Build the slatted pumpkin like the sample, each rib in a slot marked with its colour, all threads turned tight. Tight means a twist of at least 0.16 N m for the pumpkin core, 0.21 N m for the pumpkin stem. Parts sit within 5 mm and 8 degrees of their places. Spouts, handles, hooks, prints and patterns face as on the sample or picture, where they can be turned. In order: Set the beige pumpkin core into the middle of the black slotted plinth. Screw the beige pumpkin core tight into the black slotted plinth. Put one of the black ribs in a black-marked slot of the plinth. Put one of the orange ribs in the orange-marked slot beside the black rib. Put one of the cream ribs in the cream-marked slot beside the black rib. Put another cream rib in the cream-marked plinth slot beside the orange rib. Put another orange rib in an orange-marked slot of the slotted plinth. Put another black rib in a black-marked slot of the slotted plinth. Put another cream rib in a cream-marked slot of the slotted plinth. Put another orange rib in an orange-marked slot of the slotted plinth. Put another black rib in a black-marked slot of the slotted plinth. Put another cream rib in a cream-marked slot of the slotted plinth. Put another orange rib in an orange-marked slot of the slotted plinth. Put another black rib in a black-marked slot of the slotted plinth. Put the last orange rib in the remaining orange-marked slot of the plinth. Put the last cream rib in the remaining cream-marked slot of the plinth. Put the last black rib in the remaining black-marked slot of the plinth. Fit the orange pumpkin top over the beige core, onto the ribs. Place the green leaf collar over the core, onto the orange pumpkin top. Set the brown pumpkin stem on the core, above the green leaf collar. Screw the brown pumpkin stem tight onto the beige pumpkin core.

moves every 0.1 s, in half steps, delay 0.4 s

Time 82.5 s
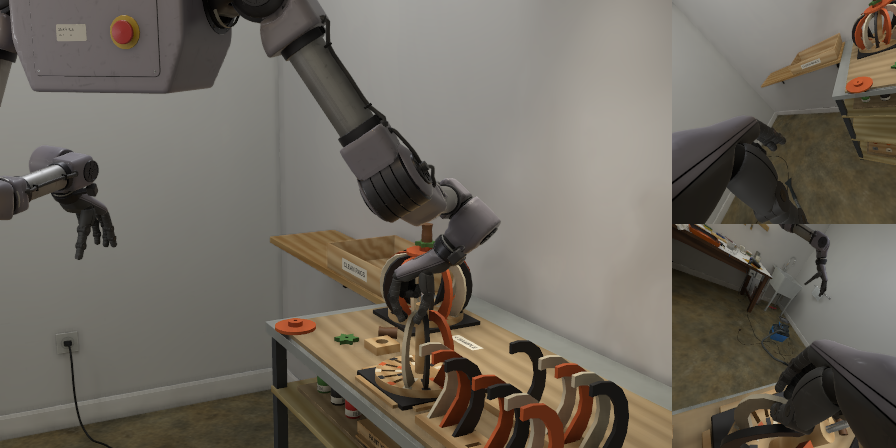C512 R534627634493600502408493540014t515532624i522561625m505561625r489540566l473537559e521552564 L368608694500600500471500404096t515512623i526395624m505394625r484394622l460398603e342562592

R538516399498562496500
R531532412500558496500
R523542442500546498500
R513544469500530498500
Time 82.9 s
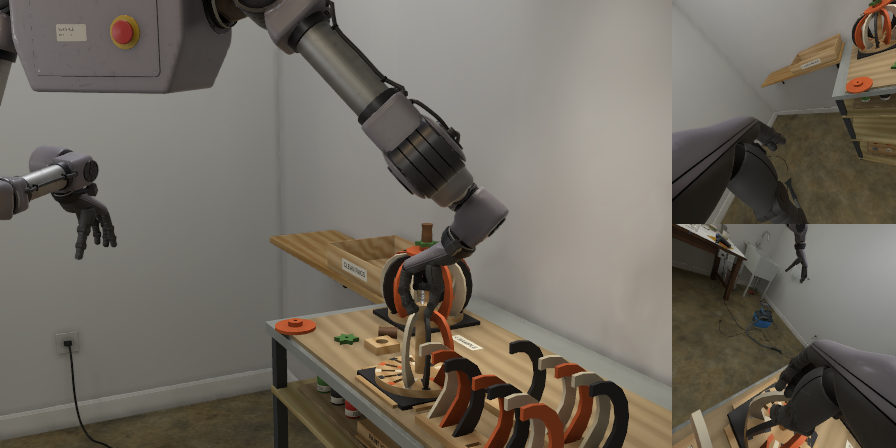C512 R539621622496600502423496564018t515531624i522563625m505563625r489540566l473537559e530540545 L368608694500600500471500404096t515512623i526395624m505394625r484394622l460398603e342562592

R505544488500514498500
R502532498
R500516500
hold
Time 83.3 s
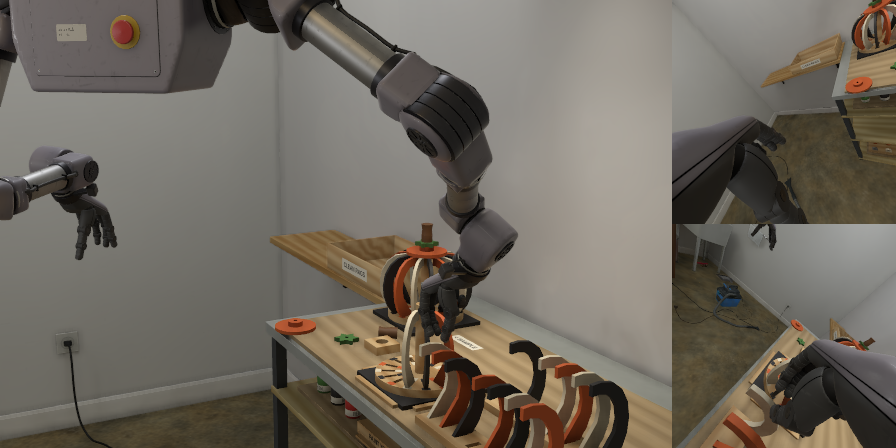C512 R545628606499600502451498587018t515530624i522563625m505563625r489540566l473537559e535525532 L368608694500600500471500404096t515512623i526395624m505394625r484394622l460398603e342562592

hold
R500500500
Rt500502500m500498500
R500500502t500505500i500496500m500495500
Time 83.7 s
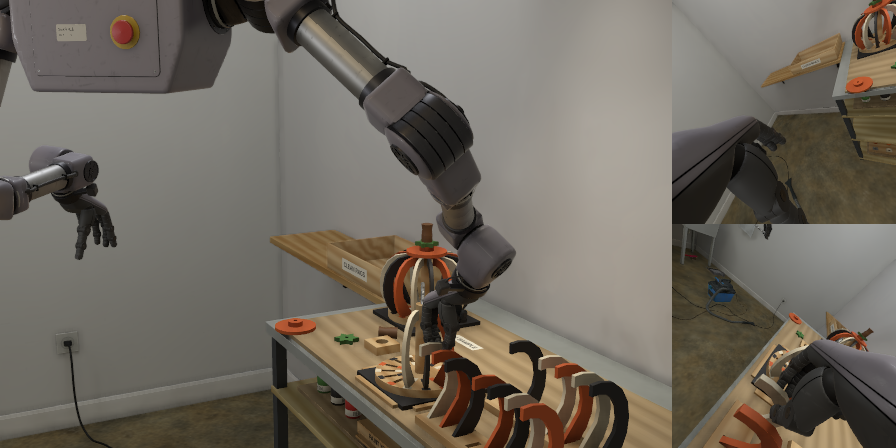C512 R545633606500600502454498589018t515530624i522563625m505563625r489540566l473537559e530531532 L368608694500600500471500404096t515512623i526395624m505394625r484394622l460398603e342562592

Rt500505500m500495500
R498500502t500505500m500495500
Rt500504500i500496500m500495500
Rt500504500i500496500m500495500
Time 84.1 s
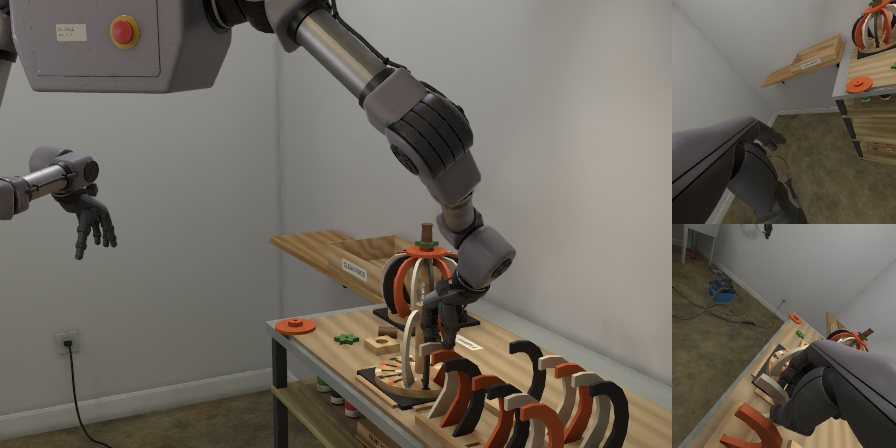C512 R545633605500600502454498589016t515531624i522563625m505562625r489540566l473537559e530531532 L368608694500600500471500404096t515512623i526395624m505394625r484394622l460398603e342562592

R500498500t500499500i500496500m500494500
R500482500t500506498i500498499m500497498
R502466502500502502500t502521492i499493497m500492495r500500498l500500498
R511462507500510502500t504534484i499488494m500487491r500500497
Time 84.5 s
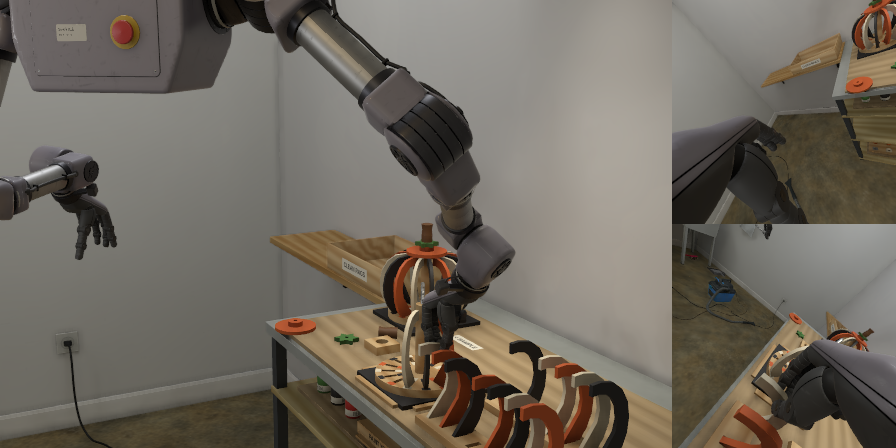C512 R545633606500600502454498589006t515536625i521558625m505556626r489540566l473537559e530531532 L368608694500600500471500404096t515512623i526395624m505394625r484394622l460398603e342562592

R523468514502522502500t505536481i499484493m500484490l500500497
R542470527502530500500t505534482i499483492m500483490r500500497
R561466539504536500500r500500497l500500498
R576464558504546500500l500500498
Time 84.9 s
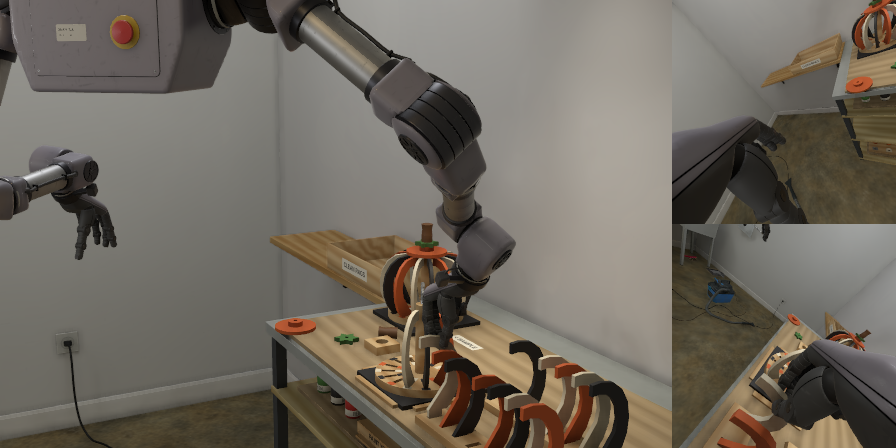C512 R545628606499600502455498589003t515538624i521557625m505555625r489540565l473537558e533527531 L368608694500600500471500404096t515512623i526395624m505394625r484394622l460398603e342562592

R575468568506554500500r500500497l500500498
R551482570506556500500
R523494566504556500500r500501497l500501498
R505504565504556498500
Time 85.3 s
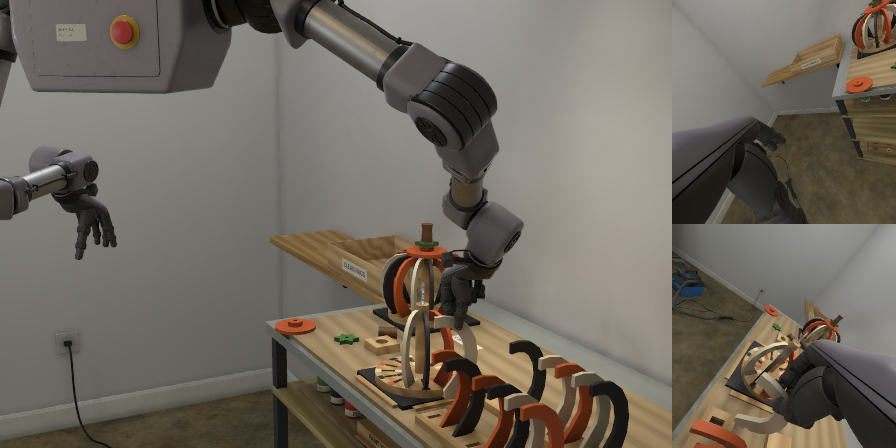C512 R555622613499600504477496597002t515539624i521557625m505555625r489540561l473537556e538521532 L368608694500600500471500404096t515512623i526395624m505394625r484394622l460398603e342562592

R483514567502560496500
R459526567502566498500t505533483r500501499l500501498
R452530552502560498500
R463526533502546498500
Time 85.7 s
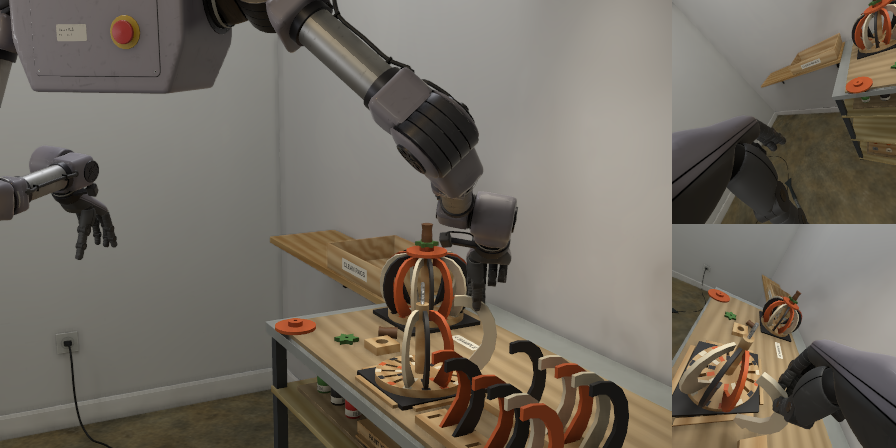C512 R564618626500600506515494599002t515539624i521557625m505555625r488541558l473538553e532531534 L368608694500600500471500404096t515512623i526395624m505394625r484394622l460398603e342562592

R481520515500526498500
R492516503500512498500
hold
hold
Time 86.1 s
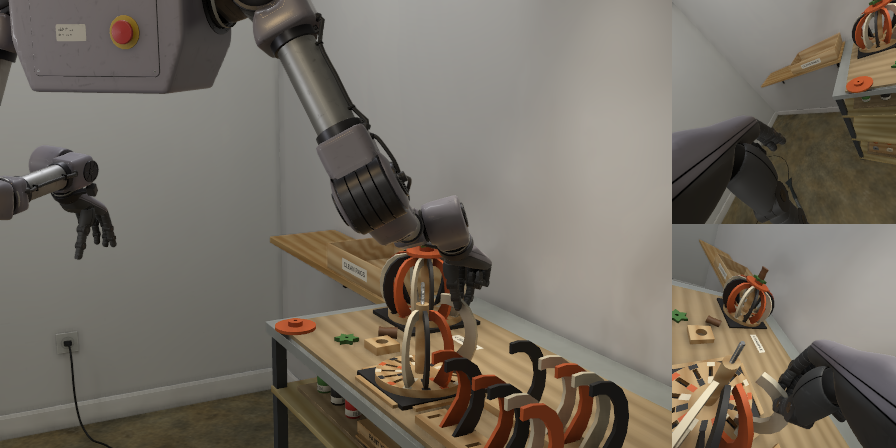C512 R557623638503600507554492584002t515539624i521557625m505555625r488542557l472539551e511552543 L368608694500600500471500404096t515512623i526395624m505394625r484394622l460398603e342562592

hold
R500502500498496500500
R500502500496490502500
R500502500496488502500
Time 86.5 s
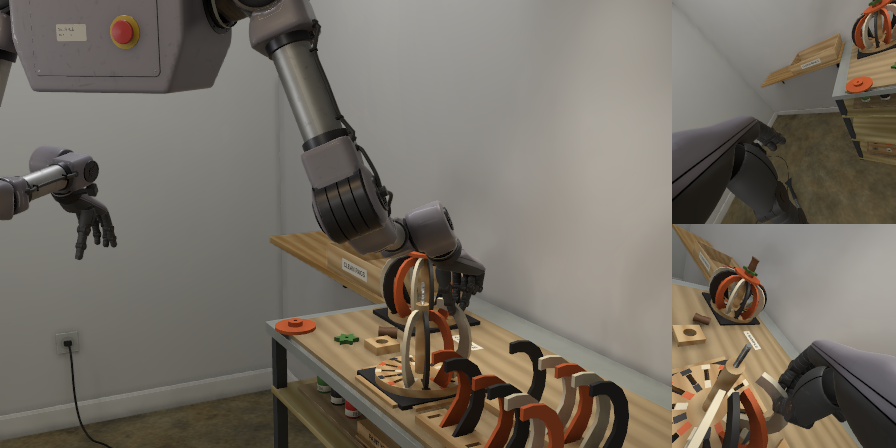C512 R556625639505600507561491579002t515539624i521557625m505555625r488542557l472539551e504557546 L368608694500600500471500404096t515512623i526395624m505394625r484394622l460398603e342562592

hold
R500504500
R500506500
R500510500
R500510500
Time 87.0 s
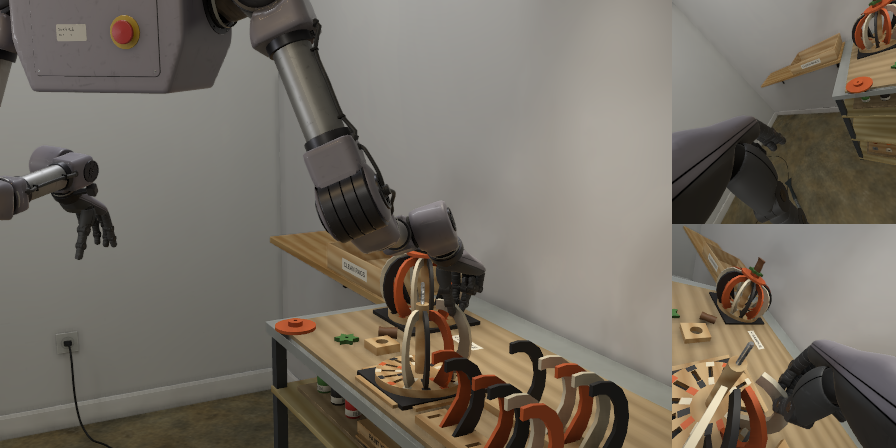C512 R556626639504600506556493582002t515539624i521557625m505555625r488542557l472539551e505556546 L368608694500600500471500404096t515512623i526395624m505394625r484394622l460398603e342562592

R500510502
R500510500
R500510500
R500508500
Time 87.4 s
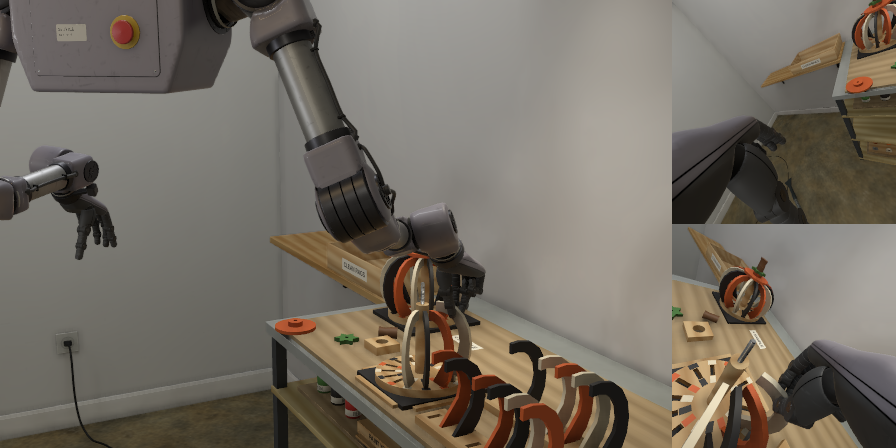C512 R556627639504600505556493583002t515539624i521557625m505555625r488542557l472539551e505557547 L368608694500600500471500404096t515512623i526395624m505394625r484394622l460398603e342562592

R500508500t503521491i499489496m500489494l500501500
Rt500504499i500498499m500498499l500501500
R500504500t500499500i500501500m500501500l500499500
R502502502l500499500
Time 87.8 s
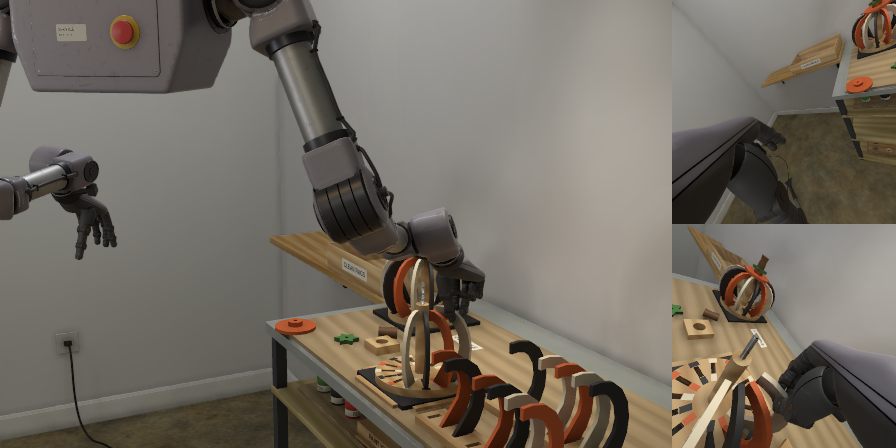C512 R556629639504600505556493583002t515539624i521557625m505555625r488542557l472539551e504557548 L368608694500600500471500404096t515512623i526395624m505394625r484394622l460398603e342562592

Rt500500499i500501500
Rt500500499i500501500m500501500
Rt500497500i500504500m500503500
Rt500497500m500504500
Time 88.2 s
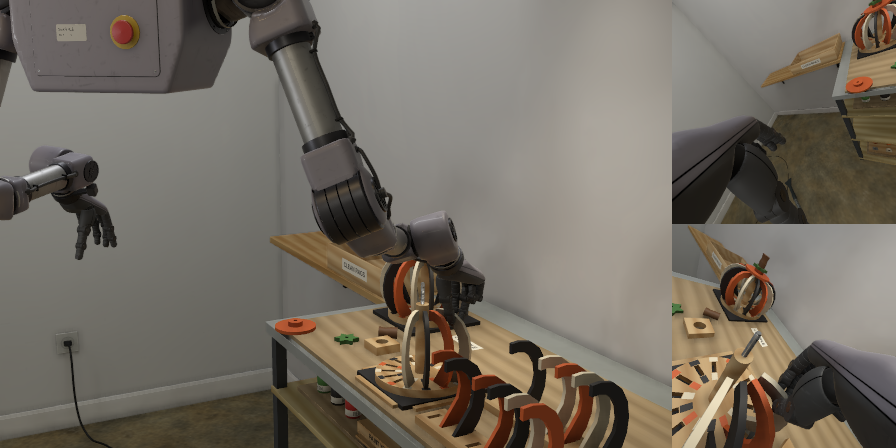C512 R556630639504600505556493583005t515537624i521558625m505556626r488542557l472540551e504558549 L368608694500600500471500404096t515512623i526395624m505394625r484394622l460398603e342562592

Rt500497500i500502500
Rt500498500r500499504l500499504
R500492500i500499500r500498506l500499505
R500476502r500498507l500500506
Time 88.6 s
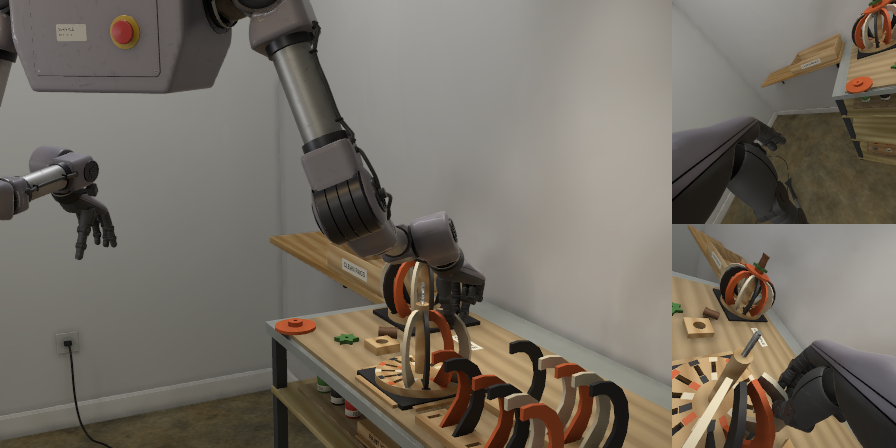C512 R556630639504600505556493583008t515536624i522560625m505558626r488542557l473539551e503558549 L368608694500600500471500404096t515512623i526395624m505394625r484394622l460398603e342562592

R500468498500512500500t500497501i500501501m500503500r500499505l500500505
R501476492500538500500r500500504
R497488484500562500500i500502500
R496488474500576500500
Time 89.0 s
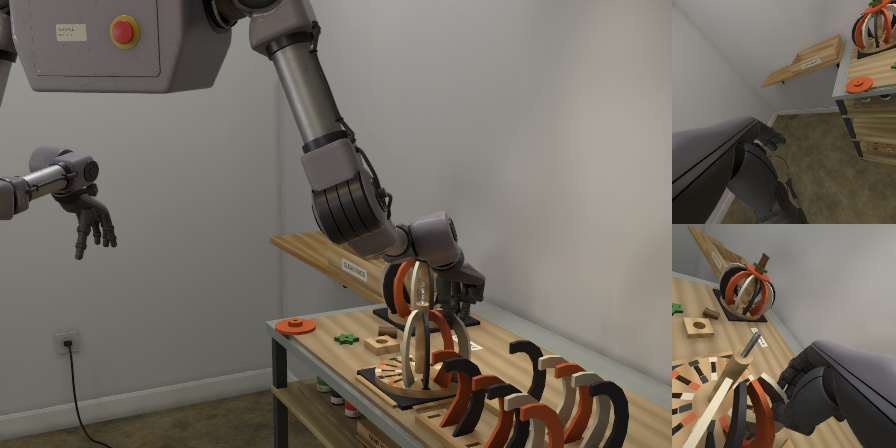C512 R556630639504600505556493583013t515533624i522562625m505561626r488541560l473538554e504558549 L368608694500600500471500404096t515512623i526395624m505394625r484394622l460398603e342562592

R497484460500578500500
R494482445498582502500
R491484439498580502500
R487490435498580502500
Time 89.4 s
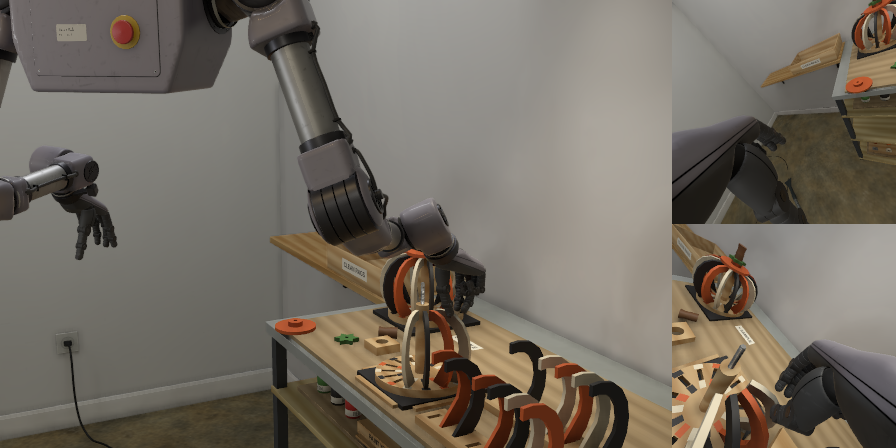C512 R556625638505600504574494567018t515531625i522563626m505563626r489540566l473538559e501558548 L368608694500600500471500404096t515512623i526395624m505394625r484394622l460398603e342562592

R487498431498578502500
R488504427500580502500
R488510429500580502500
R488516427500582502500
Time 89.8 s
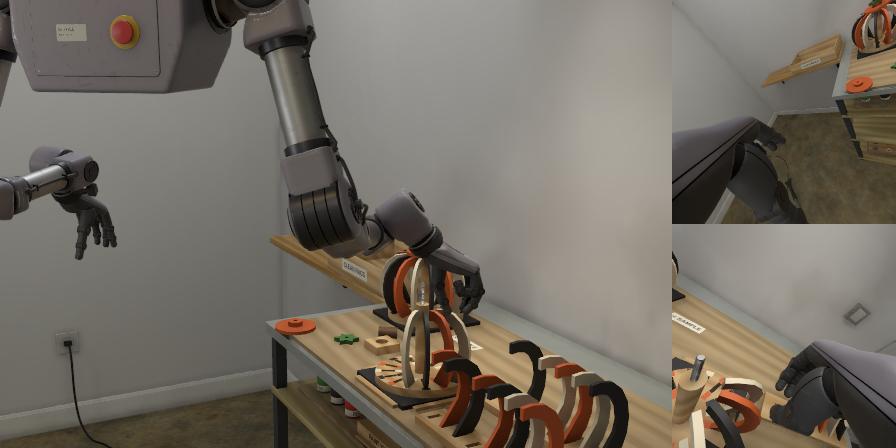C512 R555621627505600501598495518018t515530625i522564625m505564626r489540566l473538559e494561549 L368608694500600500471500404096t515512623i526395624m505394625r484394622l460398603e342562592

R487518431500582502500
R489522433500582504500
R492524445500572504500
R497526466500556502500
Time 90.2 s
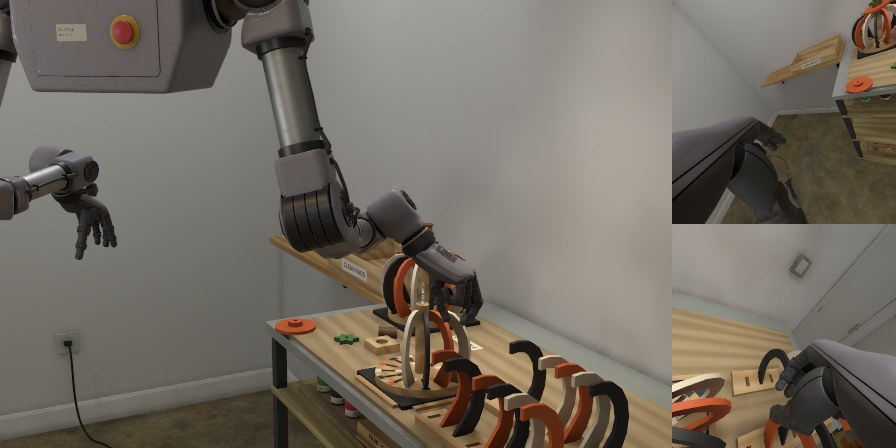C512 R552622613504600499593496463018t515530625i522564625m505564626r489540566l473538559e491561549 L368608694500600500471500404096t515512623i526395624m505394625r484394622l460398603e342562592

R497530482500536502500
R498534494498516502500
R500532498
R500520502500500500500
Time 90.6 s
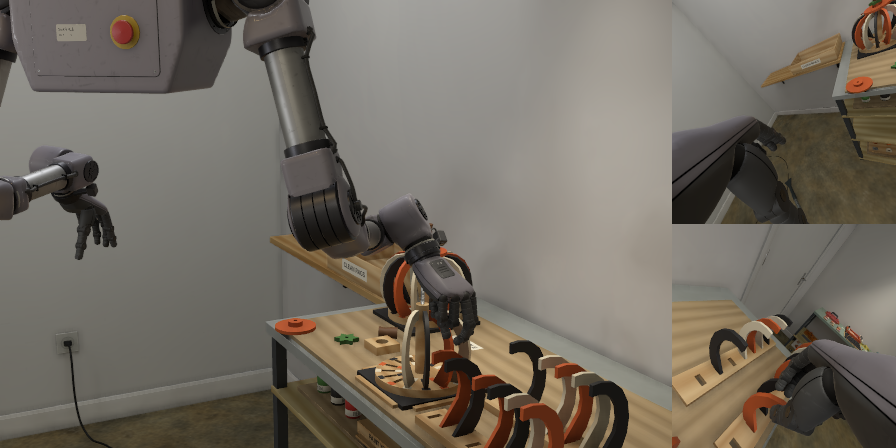C512 R550626600502600499560498420018t515530625i522564625m505564626r489540566l473538559e495561551 L368608694500600500471500404096t515512623i526395624m505394625r484394622l460398603e342562592

R498506500
hold
hold
R500500498t500502500i500499500m500498500
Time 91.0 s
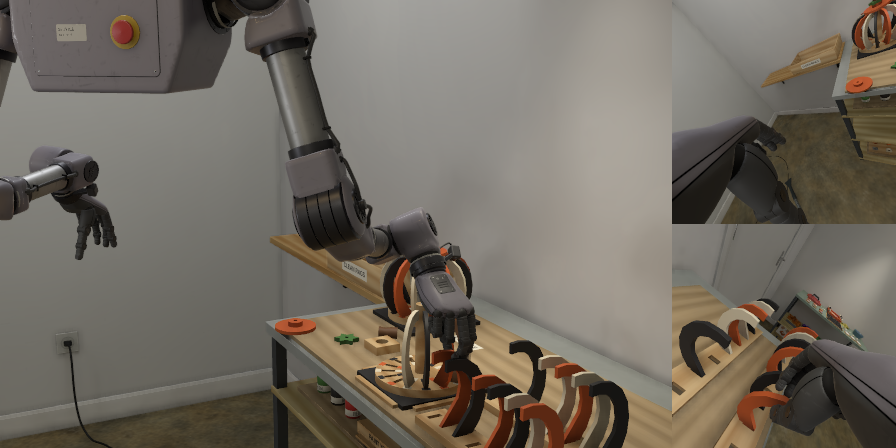C512 R550632597501600498546498411018t515530625i522564625m505564626r489540566l473538559e496562555 L368608694500600500471500404096t515512623i526395624m505394625r484394622l460398603e342562592

Rt500506500i500496500m500495500
R502500498i500495500m500494500
Rt500506500i500495500m500494500
Rt500506500i500495500m500494500
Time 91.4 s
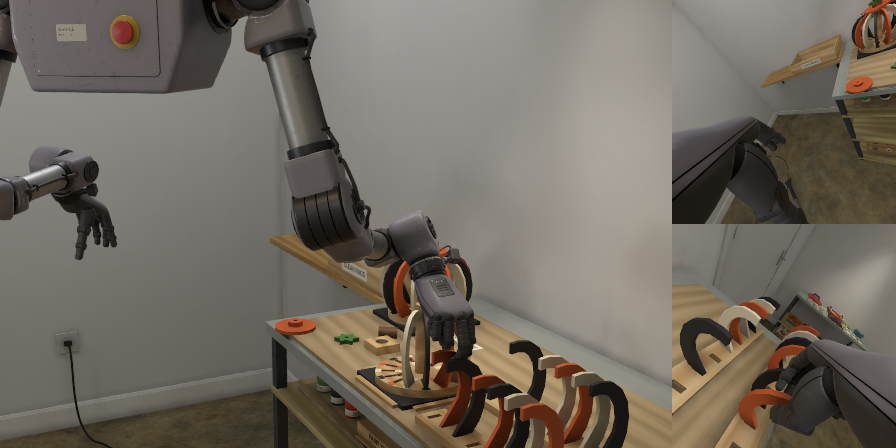C512 R550633598501600498546498411018t515530625i522564625m505564626r489540566l473538559e496562555 L368608694500600500471500404096t515512623i526395624m505394625r484394622l460398603e342562592

R500496500t500505500i500495500m500494500
R500480500t500502499i500498500m500498499
R498464500500494500500t502515494i500494497m500493496r500500499l500500499
R494466504498468500500t504529486i499488494m500488492r500500497l500500497
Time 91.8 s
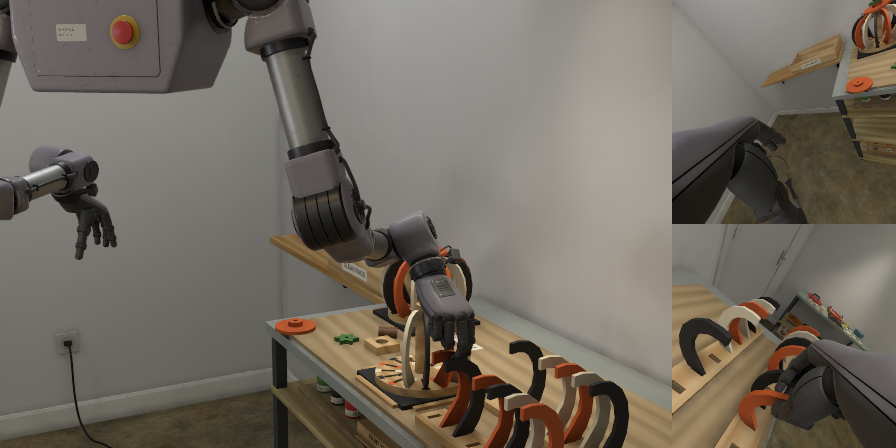C512 R550633597501600498546498411008t515536625i522559625m505558626r489540566l473538559e496562554 L368608694500600500471500404096t515512623i526395624m505394625r484394622l460398603e342562592

R485478507498442500500t505537480i499483492m500483490
R471486512498424500500t505535482r500500497
R461482517500416498500t505533482i499482492r500500497l500500498
R452478522500412498500l500500498
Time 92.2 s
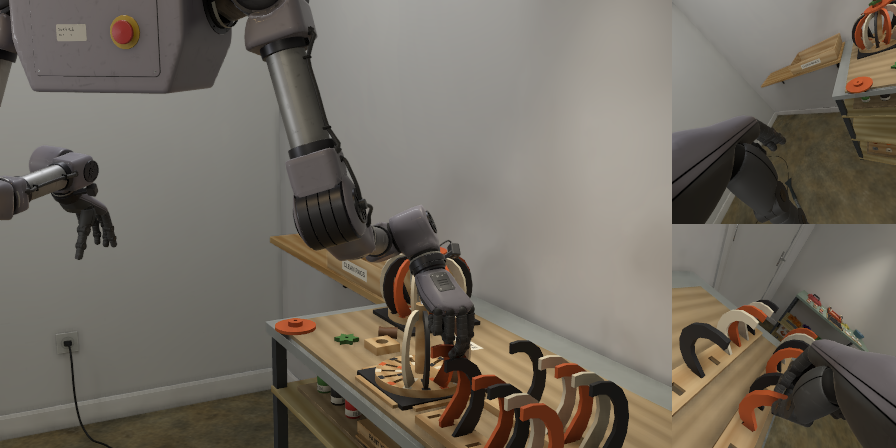C512 R550629597501600499547498412004t515537625i521557626m505555626r489540566l473538559e496561552 L368608694500600500471500404096t515512623i526395624m505394625r484394622l460398603e342562592

R450476526502414498500r500500497l500500498
R447476530502414498500r500501497l500501498
R445478534502414498500
R445480536502414498500r500501497l500501498
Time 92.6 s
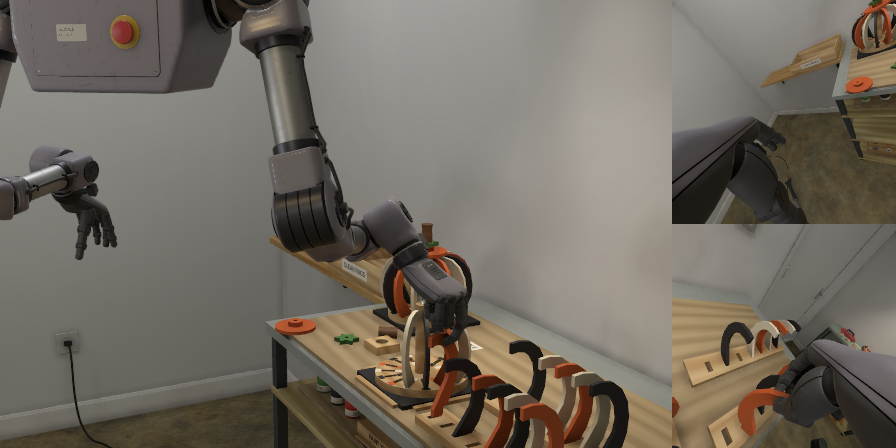C512 R545625600502600498583497445002t515540624i521557625m505555625r489540562l473538556e487560543 L368608694500600500471500404096t515512623i526395624m505394625r484394622l460398603e342562592

R447480540504414498500
R449482540504414500500
R452486542504414500500t504533483r500501499l500501499
R460488545504414500500
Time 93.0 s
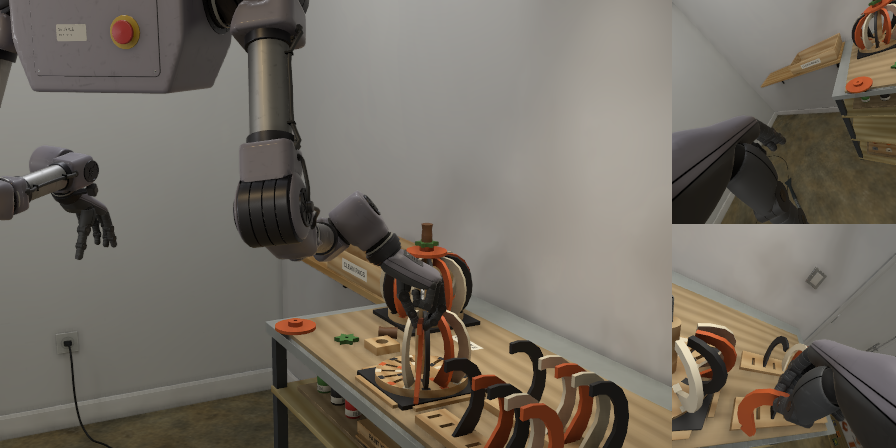C512 R534620605504600500600496502002t515540624i521557625m505555625r488541558l473539553e476555531 L368608694500600500471500404096t515512623i526395624m505394625r484394622l460398603e342562592

R464492547504414500500
R472494548504414502500
R480498549502414502500
R490502551502412502500
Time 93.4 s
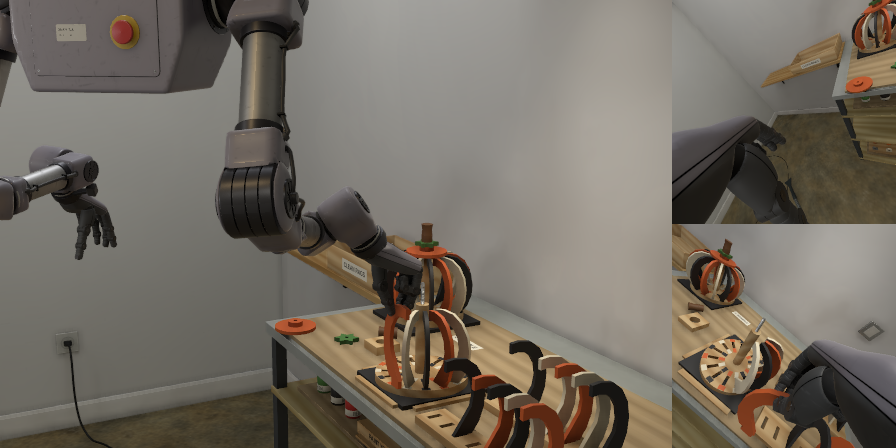C512 R524616614504600503581495558002t515540624i521557625m505555625r488542556l472539552e473551524 L368608694500600500471500404096t515512623i526395624m505394625r484394622l460398603e342562592

R500506554504412502500
R516512551504414504500
R530520551502414504500
R543528544500416504500
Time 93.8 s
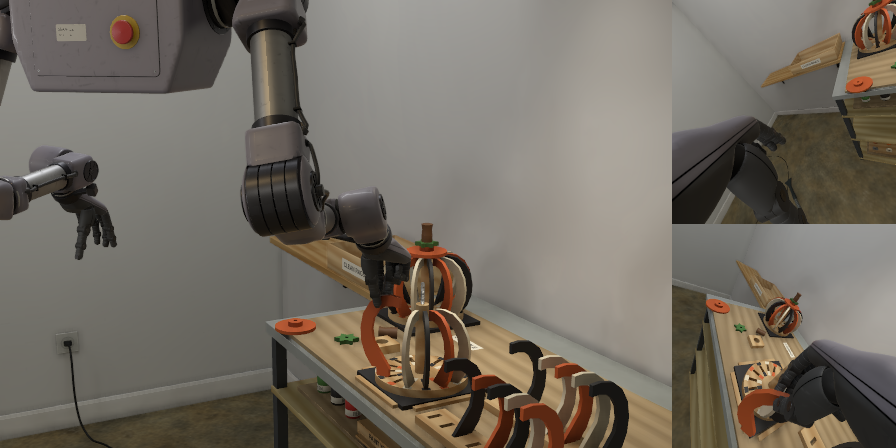C512 R518615623501600506534494594002t515540624i521557625m505555625r488542556l472540551e483549523 L368608694500600500471500404096t515512623i526395624m505394625r484394622l460398603e342562592

R547530538502420502500
R538524523502434502500
R523518512500450502500
R508514503498472502500
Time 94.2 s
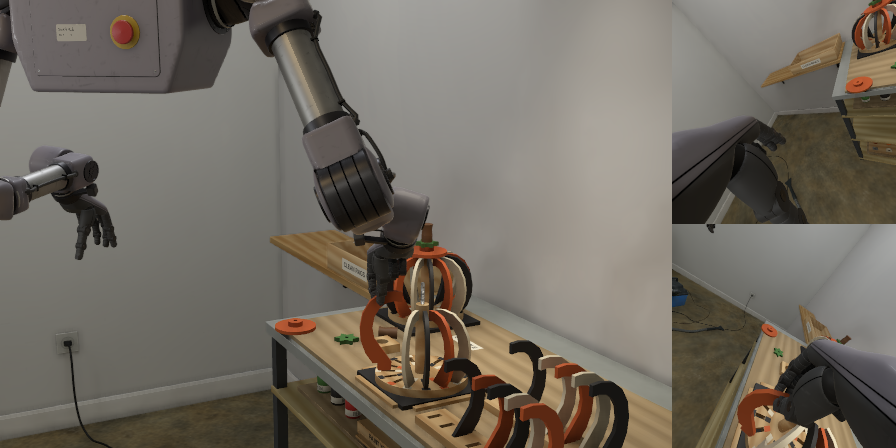C512 R520618633497600506474493596002t515540624i521557625m505555625r488542556l472540551e508549533 L368608694500600500471500404096t515512623i526395624m505394625r484394622l460398603e342562592

R502512502
hold
hold
hold
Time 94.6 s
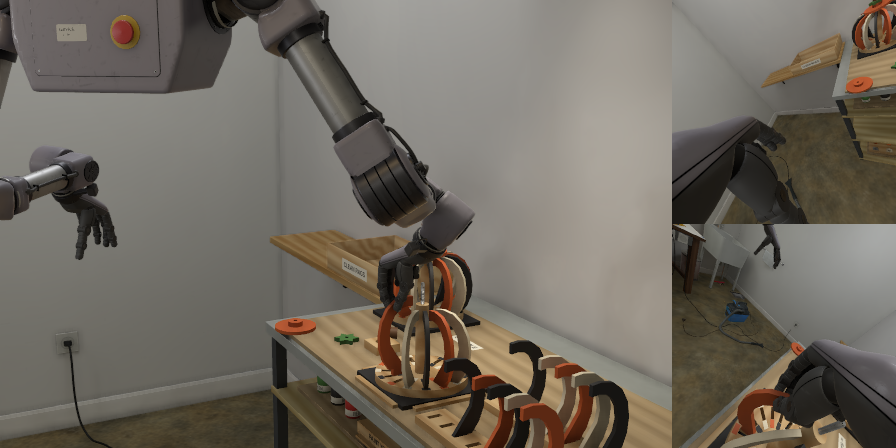C512 R527624638493600505433492574002t515540624i521557625m505555625r488542556l472540551e518551550 L368608694500600500471500404096t515512623i526395624m505394625r484394622l460398603e342562592

R500500498500498500500
R502502498500492498500
R502502498500490498500
R500504500
R500506500
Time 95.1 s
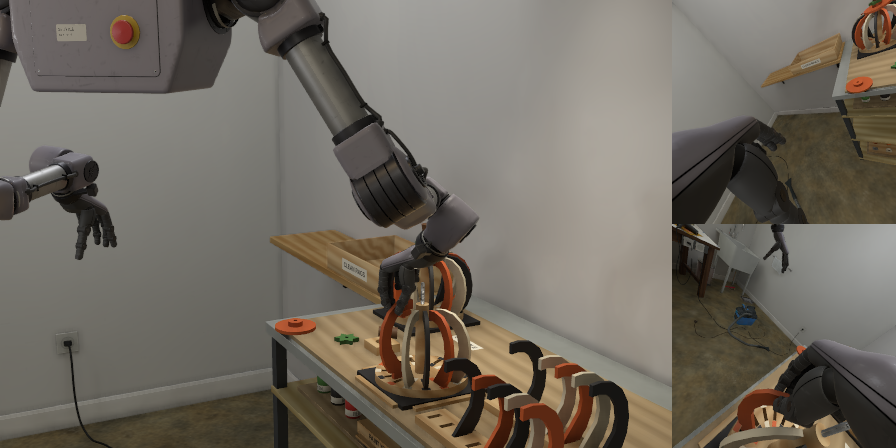C512 R527625638493600504430492571002t515540624i521557625m505555625r488542556l472540551e518552553 L368608694500600500471500404096t515512623i526395624m505394625r484394622l460398603e342562592

R500508502
R500508502
R500510500
R500510498
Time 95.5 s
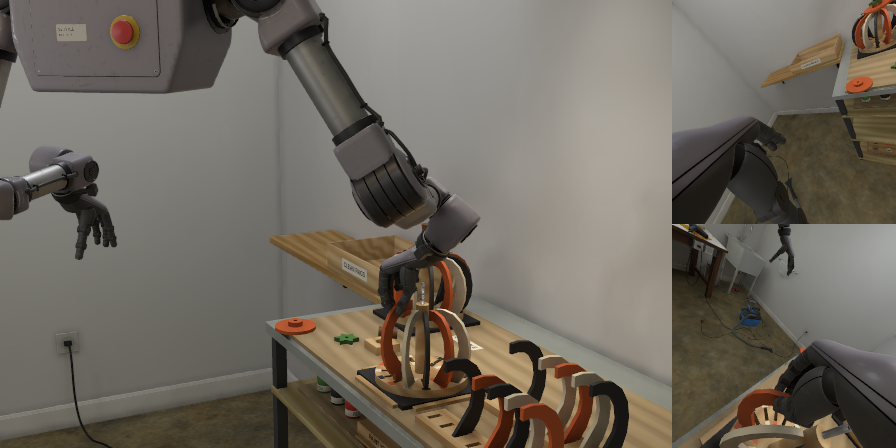C512 R528626638493600504426493567002t515540624i521557625m505555625r488542556l472540551e518552554 L368608694500600500471500404096t515512623i526395624m505394625r484394622l460398603e342562592

R500510500
R500510500
R500508500
R500506500t502517493i499490496m500491495
